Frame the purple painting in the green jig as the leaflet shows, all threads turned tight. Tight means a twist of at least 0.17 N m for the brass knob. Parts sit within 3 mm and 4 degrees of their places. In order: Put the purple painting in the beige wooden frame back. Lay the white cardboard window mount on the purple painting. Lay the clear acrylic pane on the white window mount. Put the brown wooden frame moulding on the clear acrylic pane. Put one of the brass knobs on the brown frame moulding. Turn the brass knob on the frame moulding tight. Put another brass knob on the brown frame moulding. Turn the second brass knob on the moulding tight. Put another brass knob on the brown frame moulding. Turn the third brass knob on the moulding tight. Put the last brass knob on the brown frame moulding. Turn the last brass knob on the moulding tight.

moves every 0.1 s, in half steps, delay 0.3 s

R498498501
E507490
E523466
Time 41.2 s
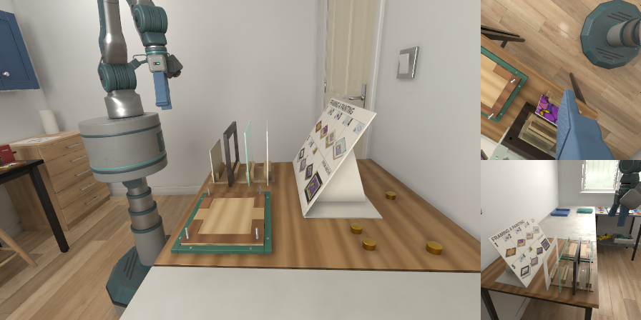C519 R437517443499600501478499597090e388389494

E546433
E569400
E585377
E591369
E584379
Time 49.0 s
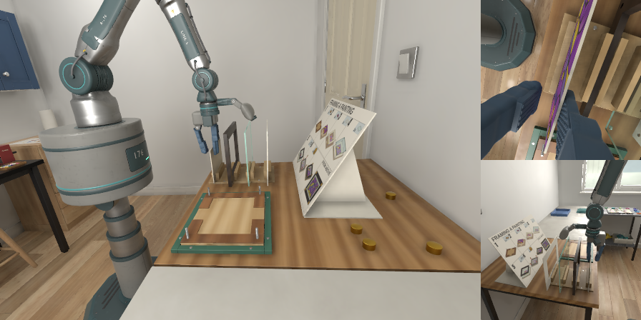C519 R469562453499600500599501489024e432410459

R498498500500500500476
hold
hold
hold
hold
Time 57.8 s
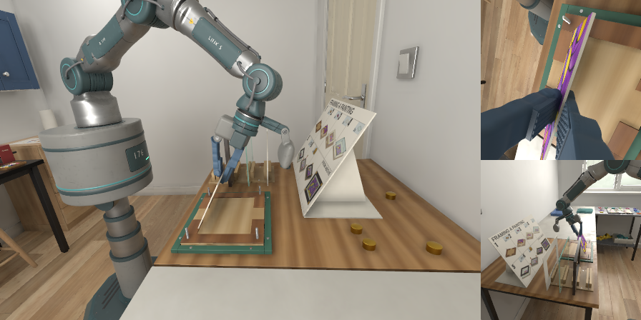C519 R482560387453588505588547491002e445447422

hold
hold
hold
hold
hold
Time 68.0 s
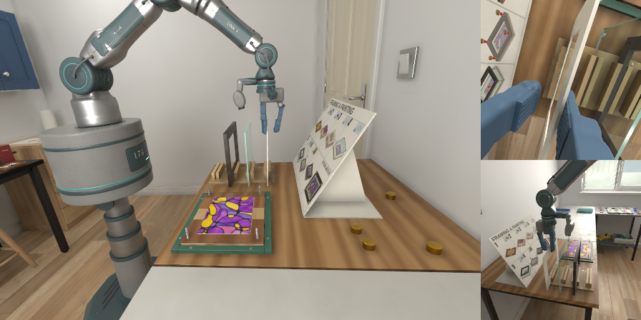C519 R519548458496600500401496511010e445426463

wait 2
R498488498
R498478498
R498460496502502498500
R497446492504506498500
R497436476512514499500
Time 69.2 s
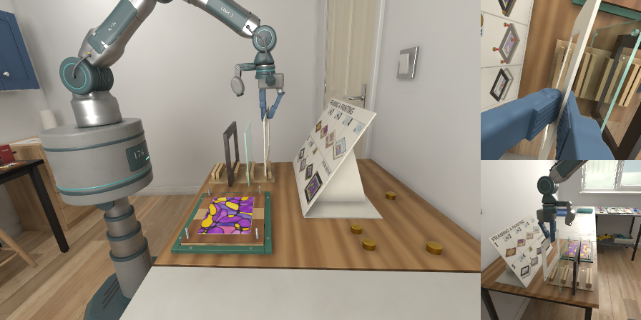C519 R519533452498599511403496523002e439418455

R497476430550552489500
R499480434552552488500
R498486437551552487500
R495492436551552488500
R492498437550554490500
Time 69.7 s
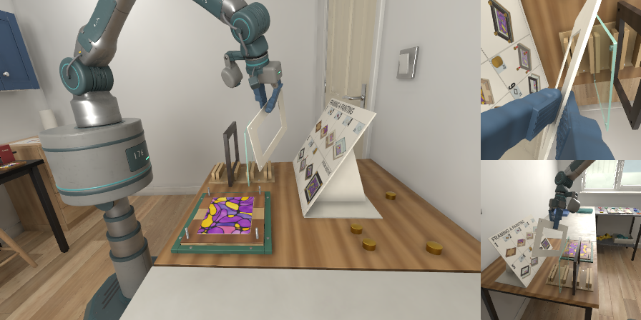C519 R519525433521585548422486561002e431418434

R488506437550554490500
R483514437549554491500
R476520436549554492500
R468528436550554495500
R460536436551554497500
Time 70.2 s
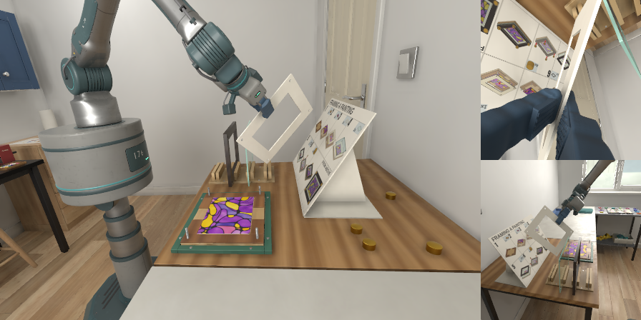C519 R517525416556555562455458579002e426424417

R451544439550554498500
R442550443549554499500
R432556449549554501500
R422562454550554503500
R412564464550554505500
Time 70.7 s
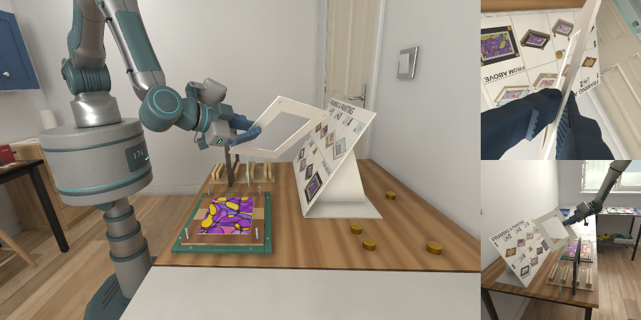C519 R508535399585528545490425565002e421434402

R403566473548554505500
R400566485544550505500
R403564494542546504500
R422556501534536505500
R444546503522524504500
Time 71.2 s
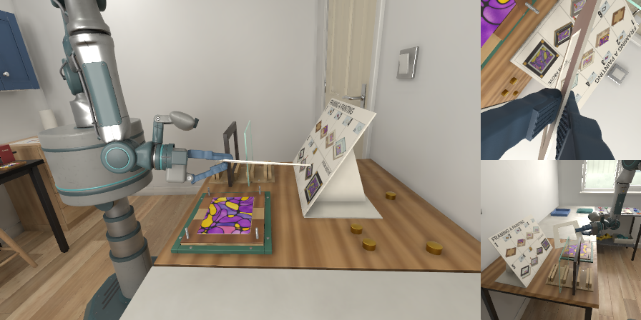C519 R485552388598519509517404524002e415446390

R470532503512512501500
R488518505
R498506504
R500498502500500500500
hold
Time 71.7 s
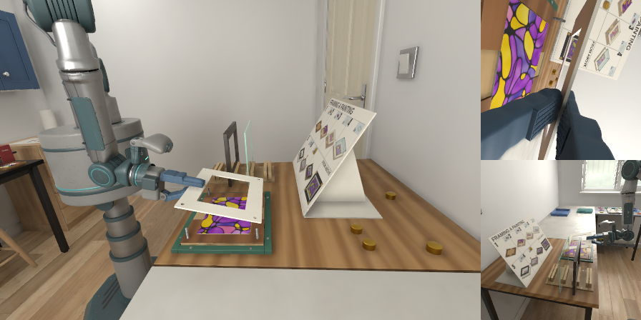C519 R470564387597522490522403497002e413456385

hold
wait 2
R498498504
R499496506
hold
hold
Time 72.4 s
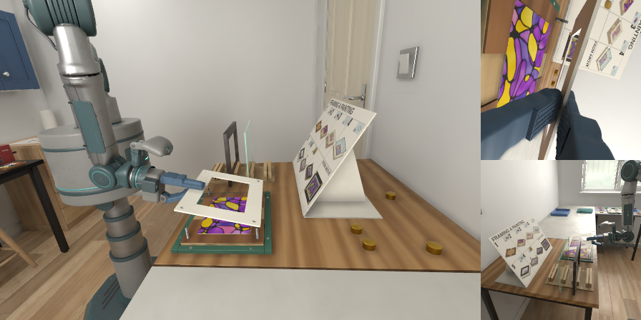C519 R470565388597523490522403497002e413456385

hold
R500504500
R502510500
R502512502502500500500
R502512502
R500514502
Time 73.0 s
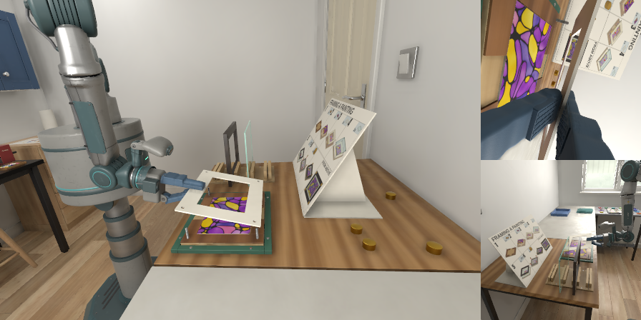C519 R471566388597522490522403497002e413458385

R498514502
R498510502
R498506502
hold
hold
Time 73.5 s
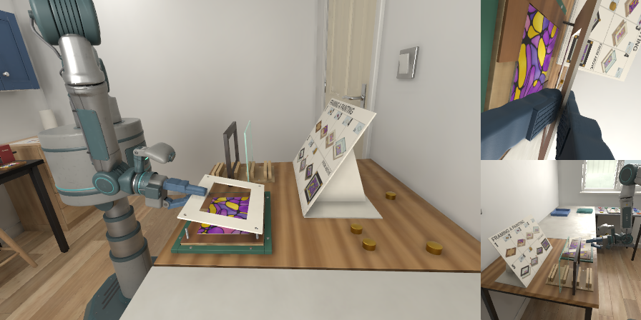C519 R471570388597523490522403496002e414462384

hold
R498500502
R498504502
R498510502
R498512502
R498512502
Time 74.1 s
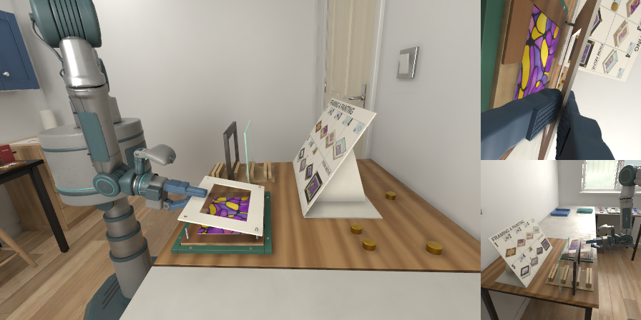C519 R471571388597523490523403496002e415463384

R498508502500500500510
R498502502500500500508
hold
hold
hold
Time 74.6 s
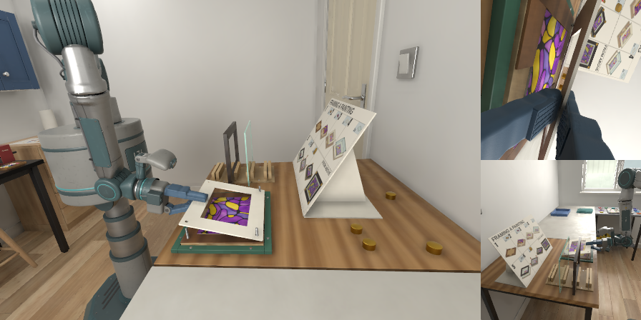C519 R471574388597523490523403496003e415466383

R494496501
R490498501
R484500504
R483502506500500500506
R478502504
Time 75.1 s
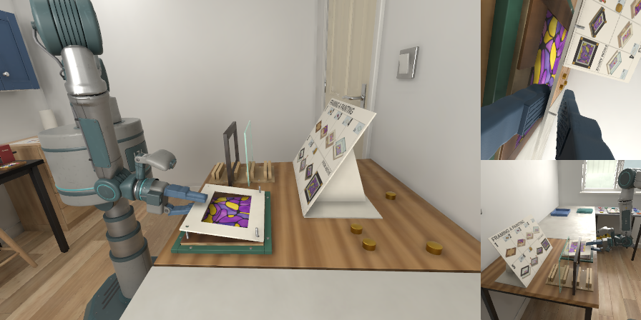C519 R470574388597523490523403496014e414466383

R476500505500500500509
R474498505
R472494505
R460482504
R448470506
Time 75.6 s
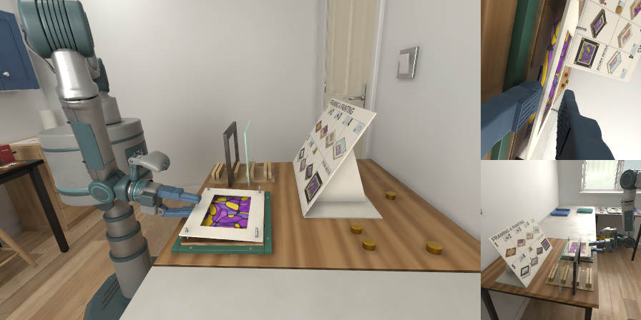C519 R465575389597523490523403496023e410467380

R446466506
R458470507
R478482504
R492492503
R498496502
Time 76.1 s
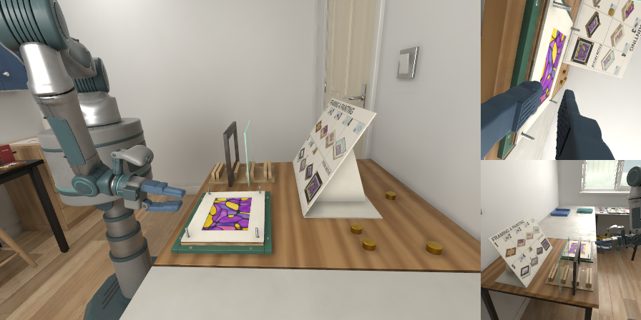C519 R454569390597523490523403496023e399462376

hold
R500496502498498500500
R507490505496492498500
R517480512494484499500
R530466520488470499500
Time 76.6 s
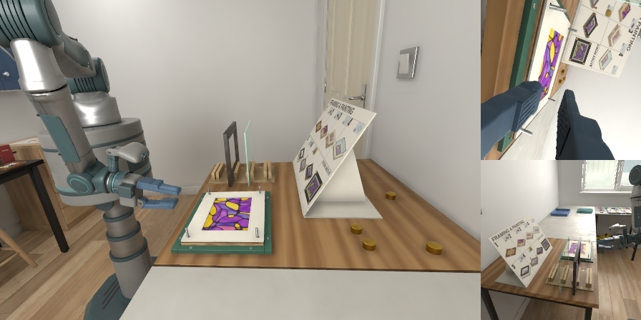C519 R453568390597523490523403497023e398461376

R542454530480456499500
R550444539474446500500
R550440543468440501500
R546440546463438503500
R540442546461438504500
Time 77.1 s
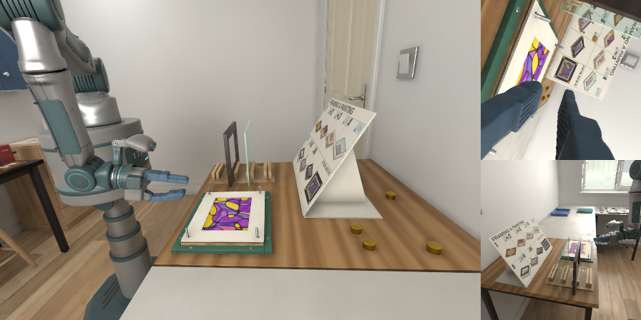C519 R462559396596522517520403516023e401450381

R537446548459438503500
R534452547458438503500
R530456548458440504500
R528458548456442503500
R529458548457442501500
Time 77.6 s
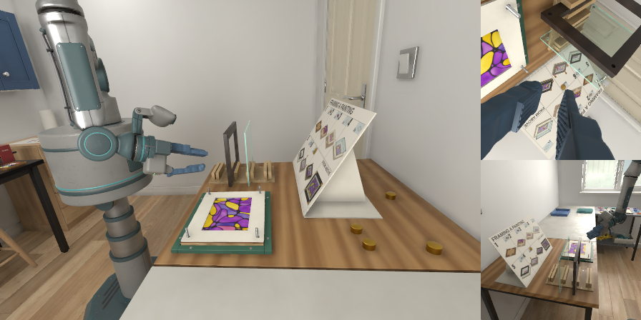C519 R473546407575538555502417555023e409431395

R529462548456442502500
R527466550454444503500
R527468552456444501500
R529468554456444501500
R529472554456442500500
